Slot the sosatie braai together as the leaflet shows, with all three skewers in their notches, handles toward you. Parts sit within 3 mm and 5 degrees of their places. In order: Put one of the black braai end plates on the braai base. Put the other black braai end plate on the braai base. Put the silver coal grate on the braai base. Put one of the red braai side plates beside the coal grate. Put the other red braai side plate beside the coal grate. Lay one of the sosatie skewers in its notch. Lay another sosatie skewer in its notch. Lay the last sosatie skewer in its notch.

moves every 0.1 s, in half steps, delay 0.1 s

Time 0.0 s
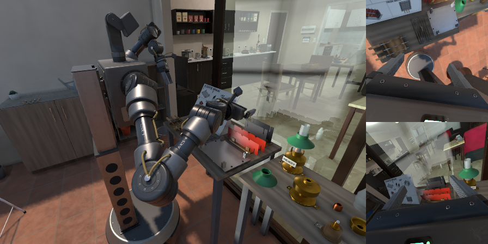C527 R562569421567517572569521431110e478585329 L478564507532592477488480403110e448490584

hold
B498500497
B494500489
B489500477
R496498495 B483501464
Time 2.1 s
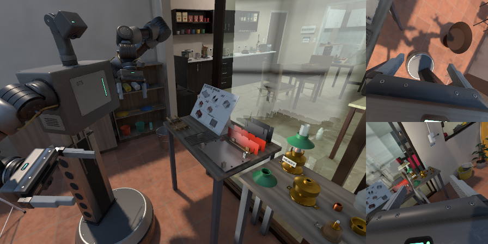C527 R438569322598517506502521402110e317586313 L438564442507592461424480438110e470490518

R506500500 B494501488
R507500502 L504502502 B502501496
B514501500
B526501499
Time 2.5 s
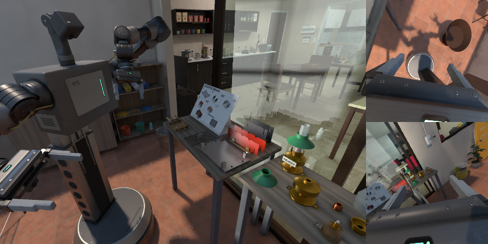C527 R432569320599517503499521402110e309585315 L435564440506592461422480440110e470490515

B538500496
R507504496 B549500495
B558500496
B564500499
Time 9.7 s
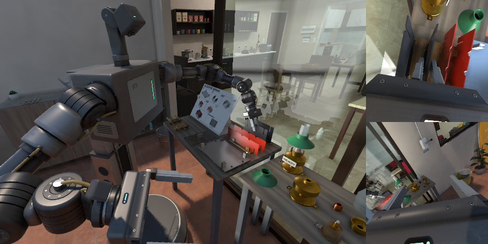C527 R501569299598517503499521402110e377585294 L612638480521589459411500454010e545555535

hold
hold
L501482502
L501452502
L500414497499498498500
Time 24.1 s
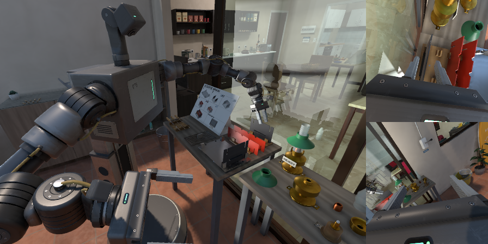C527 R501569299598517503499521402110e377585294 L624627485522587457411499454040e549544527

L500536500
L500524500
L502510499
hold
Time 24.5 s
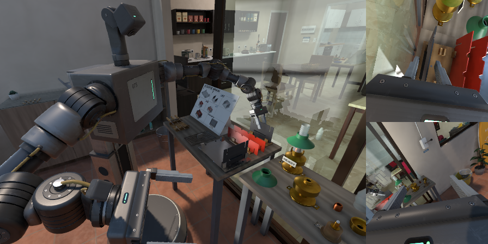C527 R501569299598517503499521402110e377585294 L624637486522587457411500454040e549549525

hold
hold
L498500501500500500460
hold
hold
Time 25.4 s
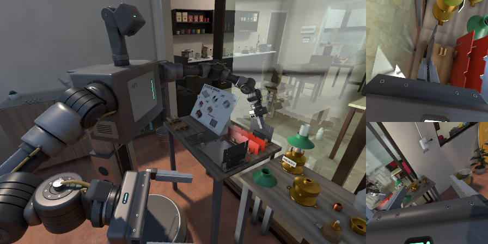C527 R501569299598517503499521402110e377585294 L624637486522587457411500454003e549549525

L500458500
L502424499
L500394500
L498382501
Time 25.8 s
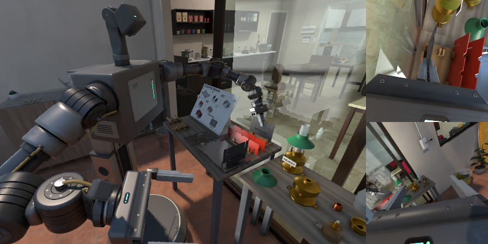C527 R502569299598517503499521402110e377585294 L624631486522587457411500454003e549545527

L497382500
L499400498
L502424499
L500456500
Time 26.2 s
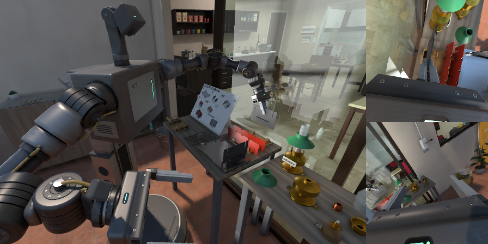C527 R501569299598517503499521402110e377585294 L624612486522587457411500454003e547532529

L500478500
hold
hold
hold
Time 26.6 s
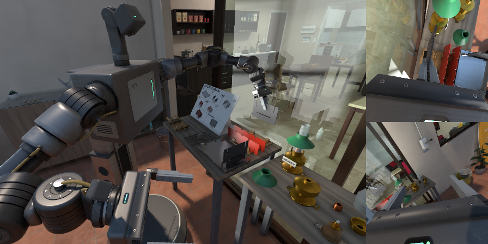C527 R501569299598517503499521402110e377585294 L624605486522587457411500454003e546529529

hold
R497490500e500490500 L497486500e498486501
R497474500e500474500 L497470500e498470501
R498460501e500460500 L498456501e500456500
R497460500e501460502 L498456501e500458500
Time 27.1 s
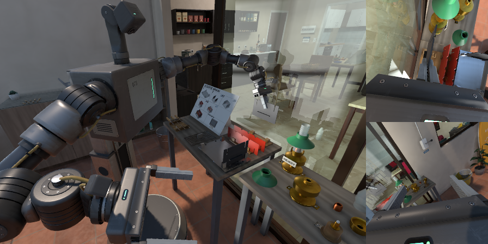C527 R502566299598517503499521402110e377583294 L624602486522587457411500454003e546527529

R499470498e501470502 L498466501e500470500
R499486498 L499484498
hold
hold
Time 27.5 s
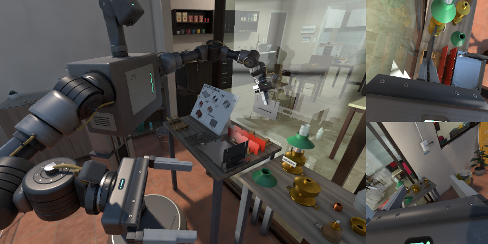C527 R501561299598517503499521402110e377577294 L624597486522587457411500454003e546521529

hold
hold
hold
B493500499
B480500495
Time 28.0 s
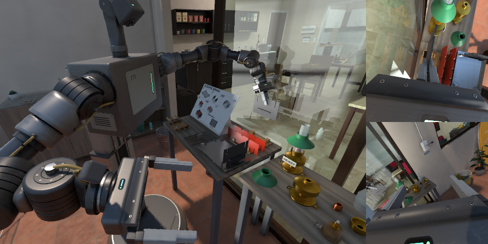C527 R501561299598517503499521402110e377577294 L624597486522587457411500454003e546521529

B464500491
L487486503 B451501488
B443501487
B443501488
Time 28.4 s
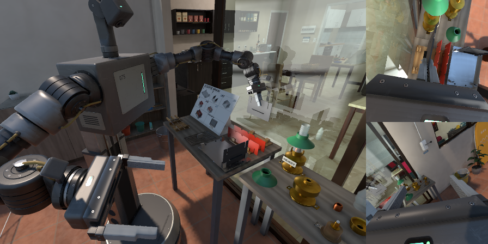C527 R483562302598517500496521402110e362577299 L611597485521587456410499456003e536521530

B449500490
B461500491
B477500494
hold
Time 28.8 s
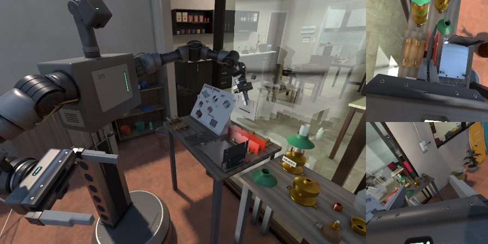C527 R460561307599517497494521402110e338578308 L593596486520587455409500459003e519521534

hold
hold
hold
hold
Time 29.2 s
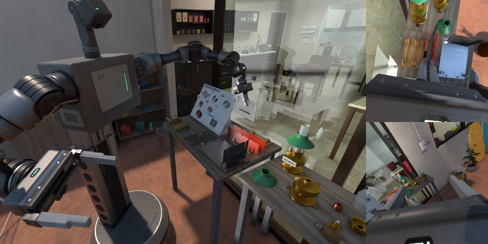C527 R460562306598517497493521402110e335577309 L594597485519588456409499459003e518521533

hold
hold
hold
hold
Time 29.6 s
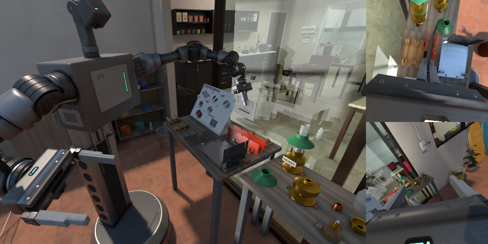C527 R459561307598517497494521402110e335577309 L593597486520587456409500459003e518521534

hold
hold
L482488495500490500500
L467480487500478500500
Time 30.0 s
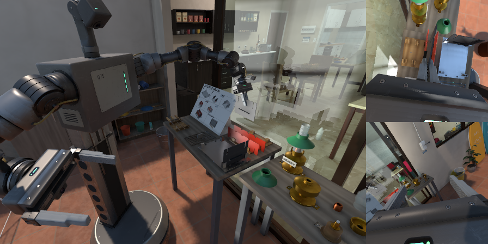C527 R460561307598517497494521402110e335577309 L593597486520587456409500459003e518521534

L447468480500468500500
L438462478499464498500
L432462477500462500500
L434466476498460501500
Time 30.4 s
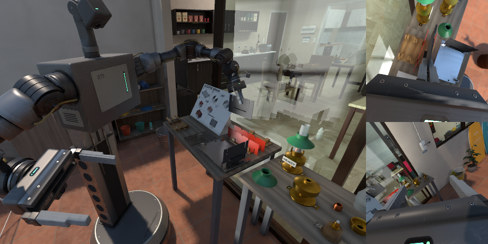C527 R460561307598517497494521402110e335577309 L583592482530587461420500440003e513518543

L439474476498458501500
L443482481498458501500
L446486481500460500500
L447490485500460500500
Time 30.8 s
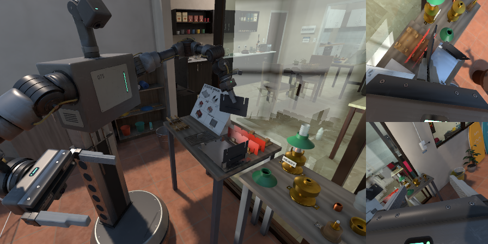C527 R460561306598517497494521402110e335577309 L573588478538587469438500422003e510515548

L449496484500460500500
L451502487500458500500e511476467
L454508487500458500500
L457514490500458500500
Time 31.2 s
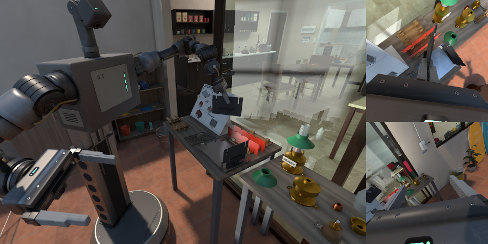C527 R460561307598517497494521402110e335577309 L562588476546587483465500406003e511512544

L458518492500458500500
L461524495500458500500
L462528496500458500500
L465534496500458503500e520486426
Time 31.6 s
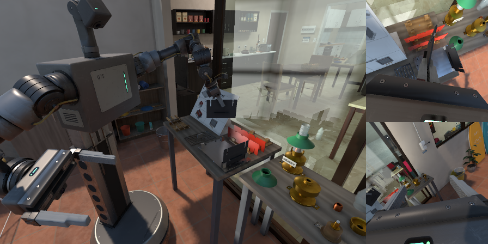C527 R460561306598517497494521402110e335577309 L554592474549587496493500400003e515509534

L468538497500458500500e518482418
L470544500500458500500e517490416
L472550501500460500500e514498413
L474558501500460500500e515510417
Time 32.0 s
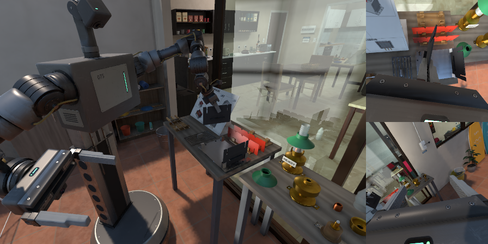C527 R460561306598517497493521402110e335577309 L548600474548587510521500402003e518508519

L479566503500462500500e516528425
L480572502500466500500
L486570502500478500500
L491562502500490500500
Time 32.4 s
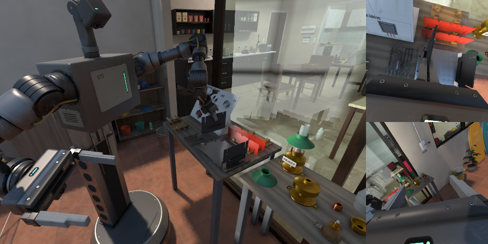C527 R460561306598517497494521402110e335577309 L545614474544587522544500410003e522512505

L496542501
L497526500
L497510500
hold
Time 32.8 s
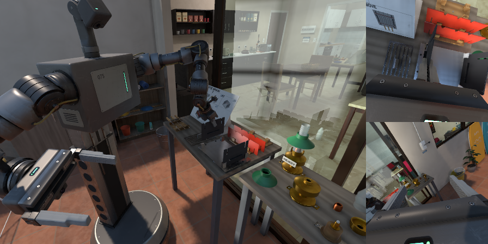C527 R460561307598517497494521402110e335577309 L544623474543587523546500411003e524521501

hold
L499496498500498500500
hold
hold
hold
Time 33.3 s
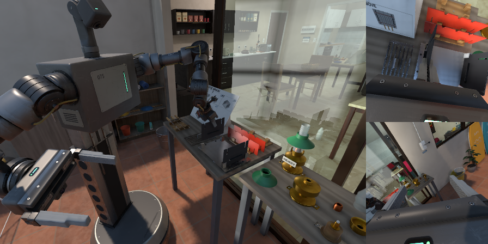C527 R460561306598517497494521402110e335577309 L544623474543587523547500412003e524521501

L498508501
L500520503
L500530503
L498532501
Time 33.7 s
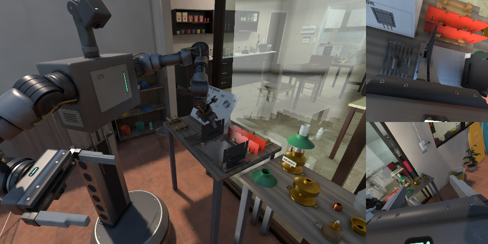C527 R459561306598517497494521402110e335577309 L544625474543587523547500412003e524523501

L498530501
L497530500
L499530498
L499530498e502524490
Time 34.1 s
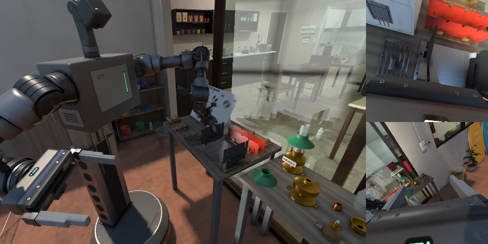C527 R460561306598517497494521402110e335577309 L544632474543587523547500412003e525528500

L500524500e501514492
L497518500
hold
hold
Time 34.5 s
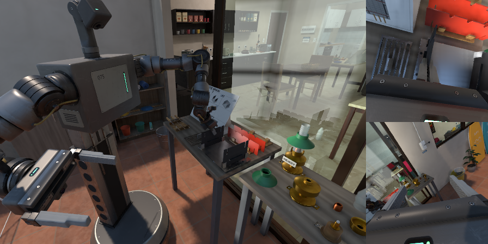C527 R460561306598517497494521402110e335578308 L544637474543587523547500412003e525532499

hold
hold
L500502500500500500537
L500500500
hold
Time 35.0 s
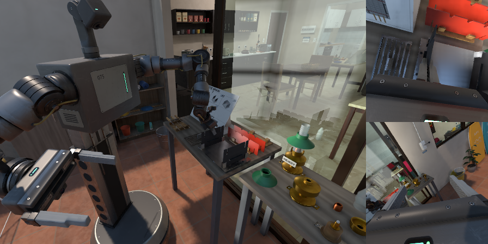C527 R459561306598517497494521402110e336578308 L544637474543587523547500412004e525532499

L501492502
L501466502
L497436503
L483416517
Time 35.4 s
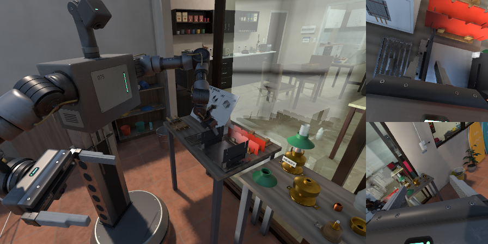C527 R460561306598517497494521402110e335578309 L544633474543587523547500412040e525530499

L468418536
L447458560500500503500e492460555
L434504577498500504500e495496555
L433546578498502507500e499530554
